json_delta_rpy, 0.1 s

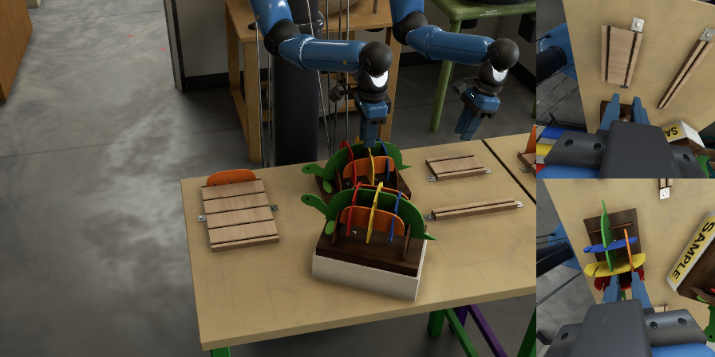R 512 33 182, -4 1 -100, 100 0 -4, 22. L 483 308 141, 0 -26 -97, 100 0 0, 22. Base. Camera 1673 -421 1017, -78 14 -61, 19 98 -2

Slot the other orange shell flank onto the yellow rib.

{"right": {"position": {"x": -8.6, "y": -23.9, "z": -4.9}, "rotation": {"roll": 0.5, "pitch": -0.3, "yaw": 0.0}}}
